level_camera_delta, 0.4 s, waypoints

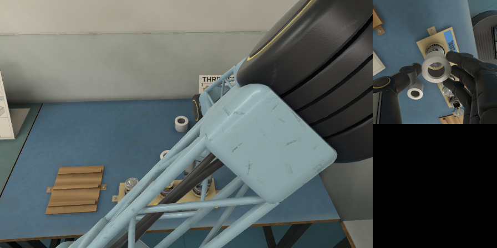R 72 735 495, 0 100 0, -36 0 -93, 54, tips 0 -37 176, 30 29 177, 0 40 179, -30 28 177. Base. Camera 873, 2 72 69, 100 -2 0

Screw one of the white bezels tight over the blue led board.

R499507501499500500485t500510498i500500500m500484497r500500500 B500500500
